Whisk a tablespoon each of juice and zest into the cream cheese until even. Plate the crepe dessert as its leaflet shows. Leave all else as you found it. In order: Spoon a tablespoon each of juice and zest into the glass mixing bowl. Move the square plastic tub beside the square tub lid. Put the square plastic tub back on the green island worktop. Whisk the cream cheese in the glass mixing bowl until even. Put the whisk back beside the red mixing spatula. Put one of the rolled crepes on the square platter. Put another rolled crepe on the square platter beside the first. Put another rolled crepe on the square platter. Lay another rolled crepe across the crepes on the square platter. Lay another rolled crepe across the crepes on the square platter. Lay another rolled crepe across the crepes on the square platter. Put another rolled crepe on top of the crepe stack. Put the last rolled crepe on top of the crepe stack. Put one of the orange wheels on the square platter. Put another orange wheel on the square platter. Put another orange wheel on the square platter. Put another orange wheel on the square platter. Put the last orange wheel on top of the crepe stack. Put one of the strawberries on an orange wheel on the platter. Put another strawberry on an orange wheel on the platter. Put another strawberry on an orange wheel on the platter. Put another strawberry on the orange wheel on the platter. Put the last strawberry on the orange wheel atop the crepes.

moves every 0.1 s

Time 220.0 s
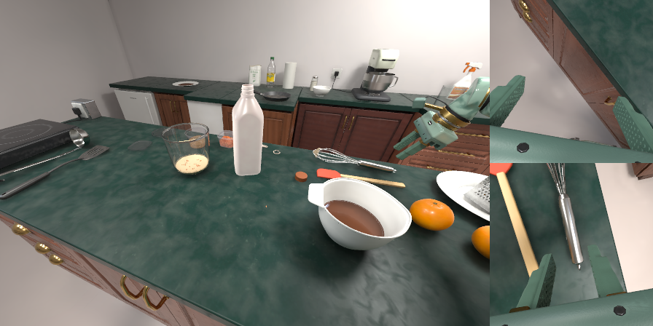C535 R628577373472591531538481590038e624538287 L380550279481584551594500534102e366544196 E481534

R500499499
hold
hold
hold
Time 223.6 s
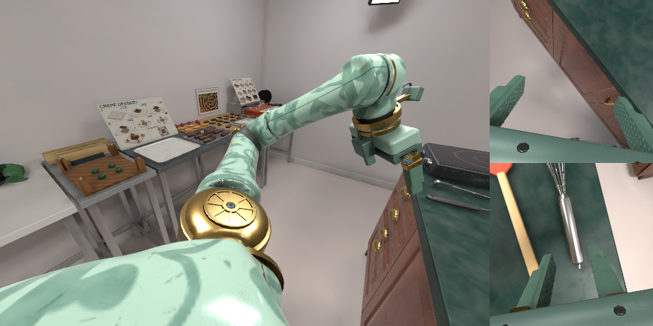C528 R605579066538591519577481439038e523540093 L581552330554584504508500400102e504546366 E586528

hold
hold
hold
hold
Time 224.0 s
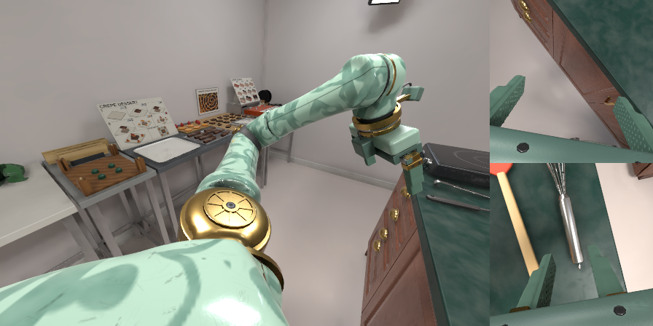C528 R605579066538591519577481439038e523540093 L581552330554584504508500400102e504546366 E586528

hold
hold
hold
hold
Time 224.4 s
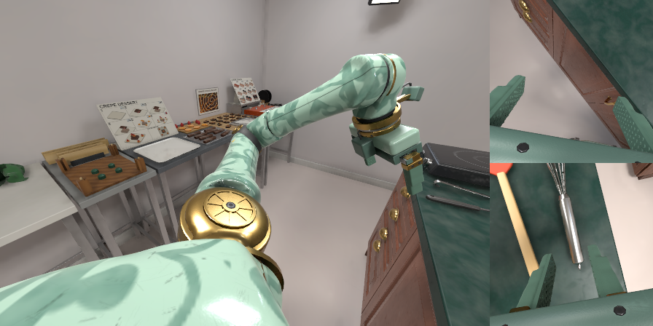C528 R605579066538591519577481439038e523540093 L581552330554584504508500400102e504546366 E586528

hold
hold
hold
hold
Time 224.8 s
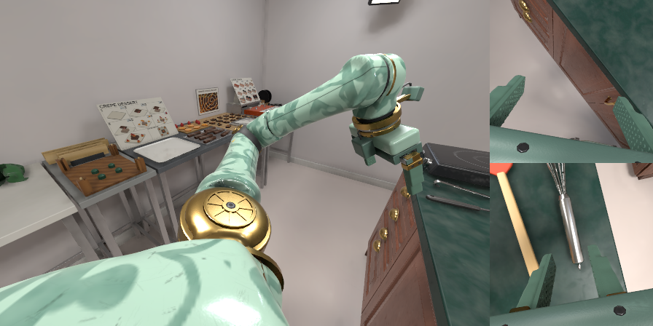C528 R605579066538591519577481439038e523540093 L581552330554584504508500400102e504546366 E586528

hold
hold
hold
hold
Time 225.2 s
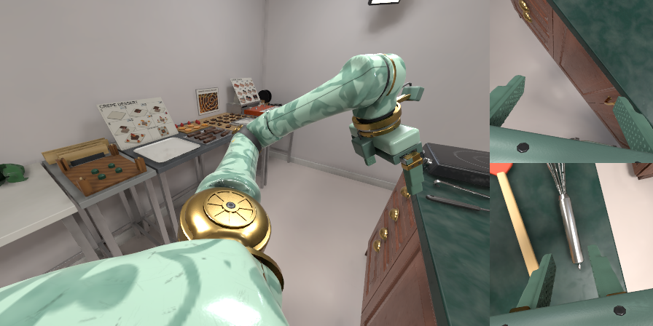C528 R605579066538591519577481439038e523540093 L581552330554584504508500400102e504546366 E586528

hold
hold
hold
hold
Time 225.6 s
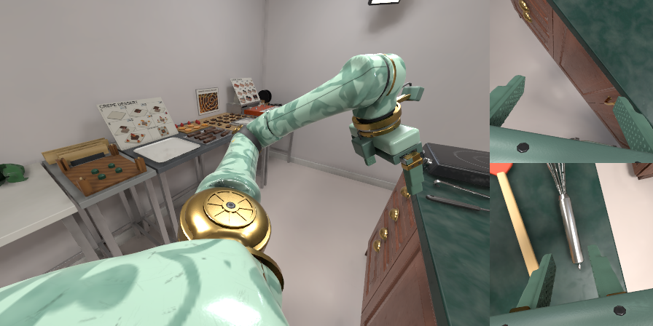C528 R605579066538591519577481439038e523540093 L581552330554584504508500400102e504546366 E586528

hold
hold
hold
hold
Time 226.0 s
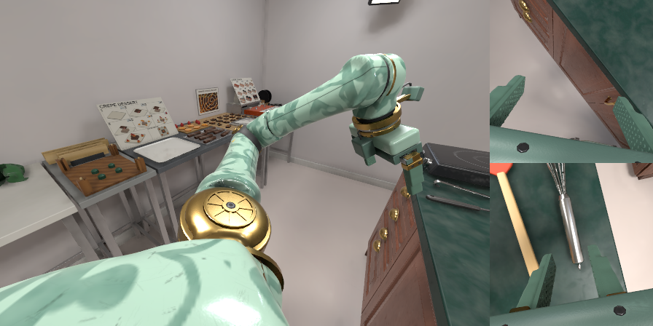C528 R605579066538591519577481439038e523540093 L581552330554584504508500400102e504546366 E586528

hold
hold
hold
hold
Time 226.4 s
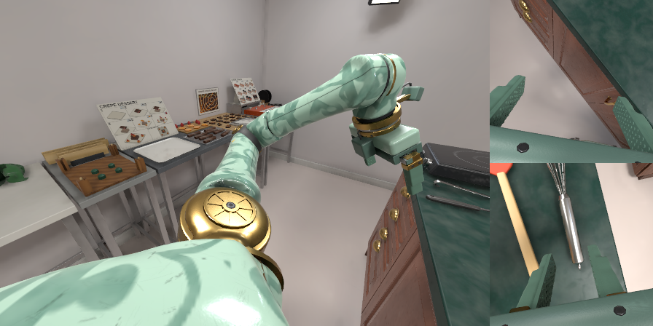C528 R605579066538591519577481439038e523540093 L581552330554584504508500400102e504546366 E586528

hold
hold
hold
hold
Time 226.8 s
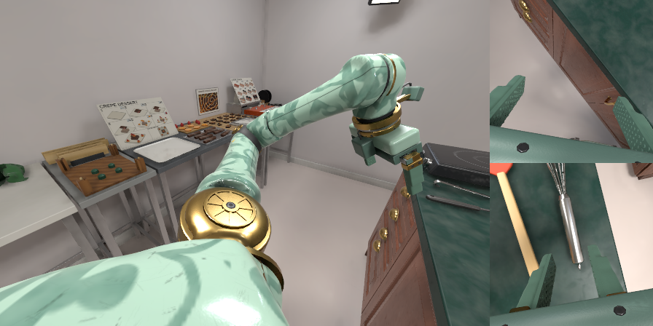C528 R605579066538591519577481439038e523540093 L581552330554584504508500400102e504546366 E586528

hold
hold
hold
hold
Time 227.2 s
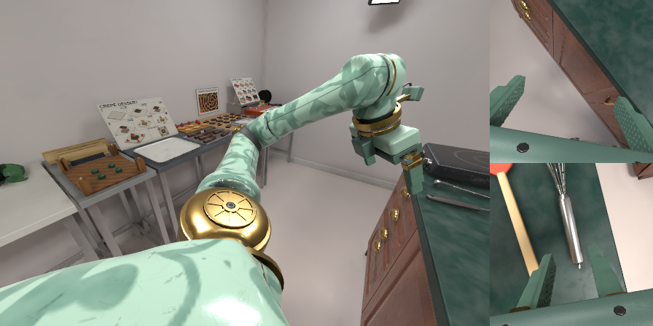C528 R605579066538591519577481439038e523540093 L581552330554584504508500400102e504546366 E586528

hold
hold
hold
hold
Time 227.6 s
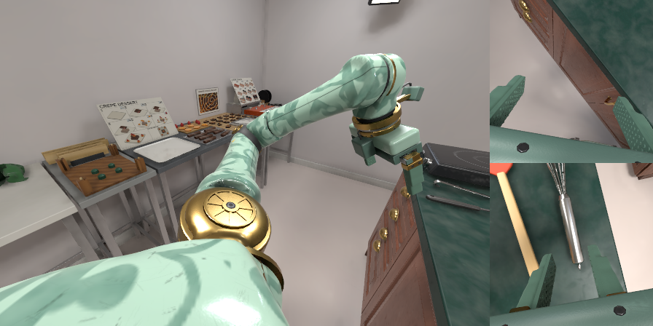C528 R605579066538591519577481439038e523540093 L581552330554584504508500400102e504546366 E586528

hold
hold
hold
hold
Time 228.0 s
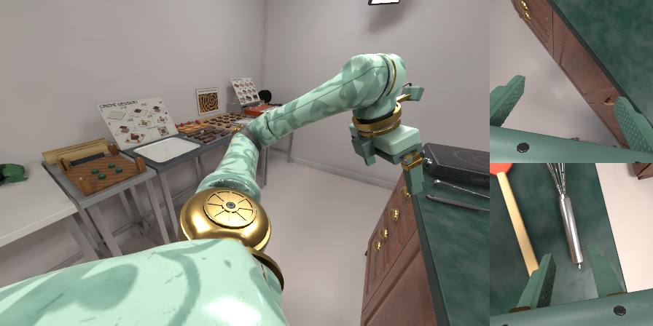C528 R605579066538591519577481439038e523540093 L581552330554584504508500400102e504546366 E586528

hold
hold
hold
hold
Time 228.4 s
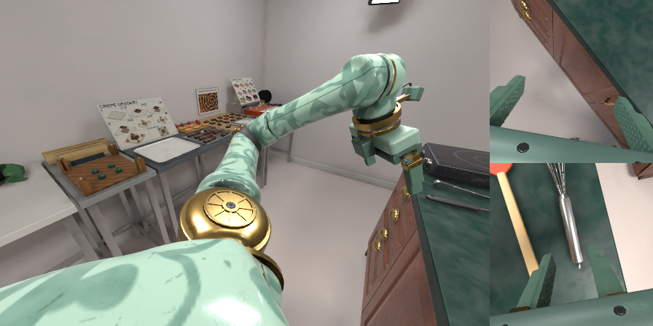C528 R605579066538591519577481439038e523540093 L581552330554584504508500400102e504546366 E586528

hold
hold
hold
hold
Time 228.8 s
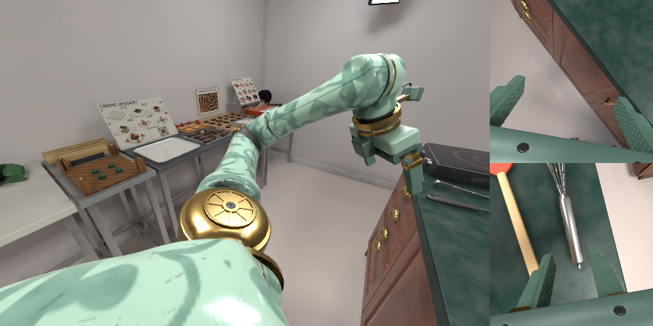C528 R605579066538591519577481439038e523540093 L581552330554584504508500400102e504546366 E586528

hold
hold
hold
hold
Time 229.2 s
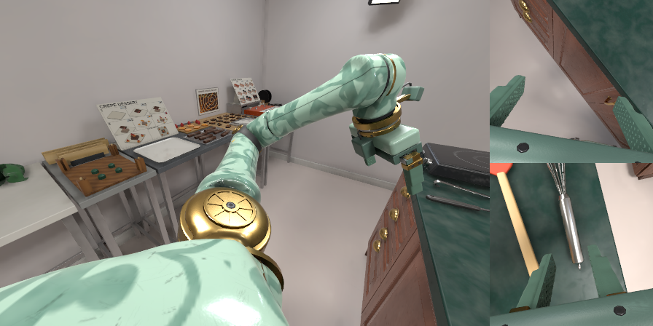C528 R605579066538591519577481439038e523540093 L581552330554584504508500400102e504546366 E586528

hold
hold
hold
hold
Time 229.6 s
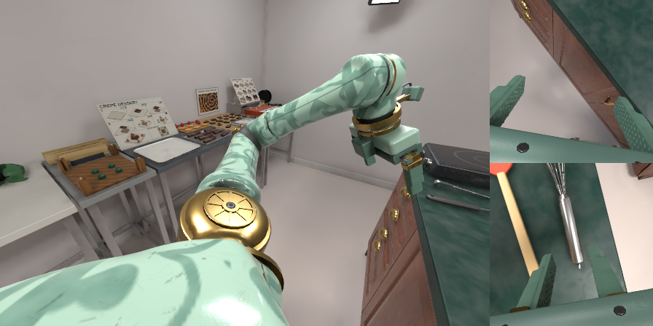C528 R605579066538591519577481439038e523540093 L581552330554584504508500400102e504546366 E586528

hold
hold
hold
hold
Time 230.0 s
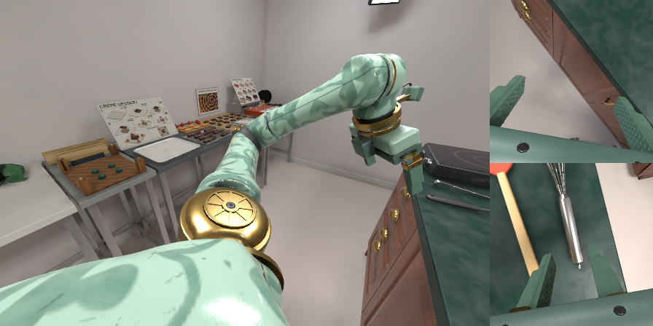C528 R605579066538591519577481439038e523540093 L581552330554584504508500400102e504546366 E586528

E493502
E475506
E448512
E417518
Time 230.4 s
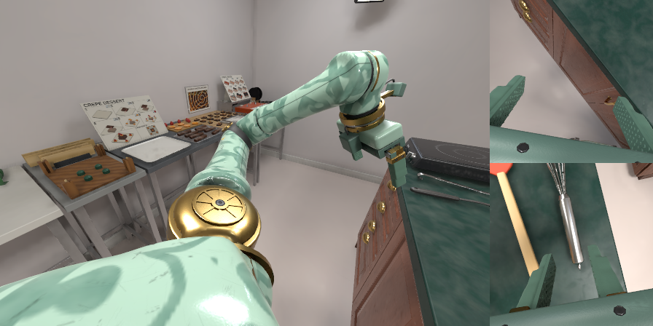C529 R613579072537591521580481443038e530540095 L576552334554584507513500401102e497546366 E583529

E387525
E362530
E343534
E331537
